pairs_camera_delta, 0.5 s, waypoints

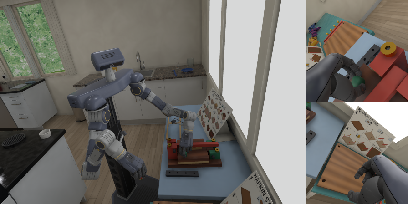R -68 344 801, 13 89 43, 94 3 -34, 18, tips 15 24 125, 16 69 125, 7 44 74, -10 40 66, -22 39 59. L 203 326 1101, 13 89 44, 39 -46 80, 19, tips 19 -33 124, 24 -65 125, 5 -69 125, -10 -41 58, -21 -39 53. Base. Camera 887, -13 -89 -43

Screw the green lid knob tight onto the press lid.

R: position x=+1 y=+1 z=-1 grip=-1 thumb thumb_x=+0 thumb_y=-1 thumb_z=+0 index index_x=+0 index_y=+0 index_z=+0 middle middle_x=+0 middle_y=+0 middle_z=+0 ring ring_x=+0 ring_y=+0 ring_z=+0 little little_x=+0 little_y=+0 little_z=+0 | L: position x=+2 y=+0 z=-2 rotation rx=+3.4 ry=+26.5 rz=+13.1 grip=+5 thumb thumb_x=+0 thumb_y=+2 thumb_z=+0 index index_x=+0 index_y=-2 index_z=+0 middle middle_x=+0 middle_y=-2 middle_z=+0 ring ring_x=+0 ring_y=+0 ring_z=+0 little little_x=+0 little_y=+0 little_z=+0 | base forward=+0 left=+0 turn_left=+0.0
